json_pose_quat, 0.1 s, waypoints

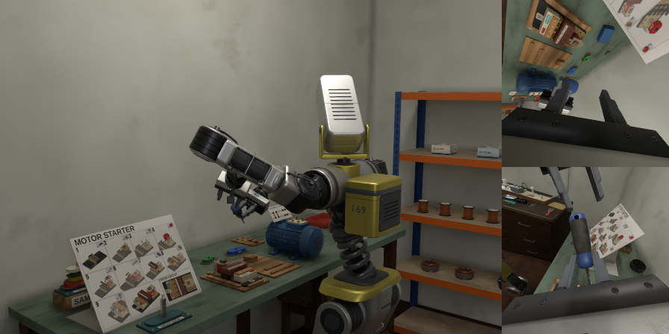R 472 7 262, -8 94 -32, 88 22 42, 25. L 438 105 330, 61 -40 -69, 77 50 40, 56. Base. Camera -831 1449 717, 65 -75 -14, -76 -65 0
{"right": {"position": [0.472, 0.007, 0.262], "rotation": [0.327, -0.397, -0.709, -0.482], "gripper": 0.025}, "left": {"position": [0.438, 0.105, 0.330], "rotation": [0.394, 0.502, 0.770, 0.000], "gripper": 0.056}, "base": [0.000, 0.000, 0.000]}

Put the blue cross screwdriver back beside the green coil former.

{"right": {"position": [0.473, 0.007, 0.276], "rotation": [0.324, -0.397, -0.709, -0.484], "gripper": 0.000}, "left": {"position": [0.441, 0.134, 0.353], "rotation": [0.288, 0.296, 0.905, 0.101]}}
